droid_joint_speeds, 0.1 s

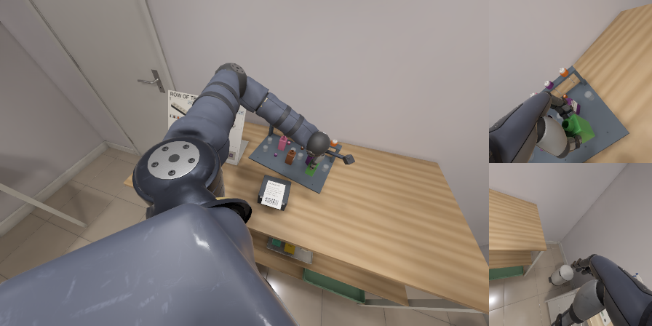R joints -50 82 98 121 95 -99 23, 352 -437 485, 0 0 -100, 100 0 0, 96, tips 15 -12 123, 21 106 124, 4 106 125, -13 107 122, -28 104 102. L joints 90 57 -118 106 -141 61 -82, 555 329 131, 1 0 -100, -89 -45 -1, 30, tips 15 -24 124, 24 -69 125, 6 -69 125, -9 -40 60, -21 -40 54. Torso joints 819. Base. Head 63 51. Camera 86 68 685, 29 56 -77, 89 -46 0

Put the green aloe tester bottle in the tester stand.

[0.00, 0.01, 0.00, 0.00, 0.00, 0.00, 0.01, 0.00, 0.000, 0.000, 0.000, 0.000, 0.000, 0.000, 0.000, 0.000, 0.000, 0.000, 0.000, 0.000, 0.000, 0.000, 0.000, 0.12, 0.26, 0.15, 0.50, 0.19, 1.03, 0.86, 0.84, 0.000, 0.000, 0.000, 0.000, 0.000, 0.000, 0.000, 0.000, 0.000, 0.000, 0.000, 0.000, 0.000, 0.000, 0.000, 0.000, 0.000, 0.000, 0.00, 0.00, 0.00]
